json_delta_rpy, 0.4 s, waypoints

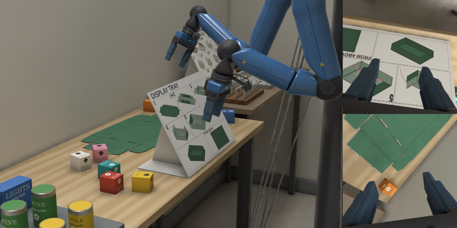R 533 -358 257, 41 22 -88, 66 60 46, 70. L 314 182 178, 23 -8 -97, 32 95 0, 62. Base. Camera 143 1829 653, 18 -95 -27, -98 -18 0

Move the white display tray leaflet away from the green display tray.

{"right": {"position": {"x": 6.7, "y": 120.6, "z": 14.3}, "rotation": {"roll": 19.2, "pitch": 12.8, "yaw": -12.3}, "grip": 0.54}, "left": {"position": {"x": -0.4, "y": 0.5, "z": 0.1}}, "base": {"forward": -0.3, "left": 0.2, "turn_left": 0.0}}
